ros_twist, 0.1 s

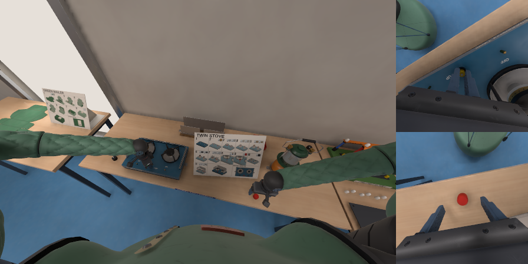R 343 -369 50, 0 0 -100, 25 97 0, 84. L 556 278 72, -1 -1 -100, 86 51 -1, 12. Base. Head -4 49. Camera 140 -6 859, 65 -4 -75, -7 -100 0

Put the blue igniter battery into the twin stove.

right_twist: {linear: {x: 0.001, y: 0.009, z: -0.041}, angular: {x: 0.00, y: 0.00, z: 0.00}}
right_gripper: {position: 0.045}
left_twist: {linear: {x: 0.000, y: 0.000, z: 0.000}, angular: {x: 0.00, y: 0.00, z: 0.00}}
left_gripper: {position: 0.000}
cmd_vel: {linear: {x: 0.000, y: 0.000}, angular: {z: 0.00}}
head: {pan: 0.00, tilt: 0.00}
